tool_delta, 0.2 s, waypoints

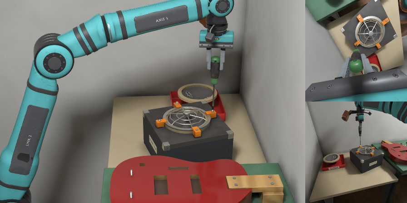R 202 712 1586, 0 100 0, -99 0 14, 31. Base. Camera 1814, -1 47 88, 100 2 0

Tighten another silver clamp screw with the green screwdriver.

R499501500500500424492 B500500500
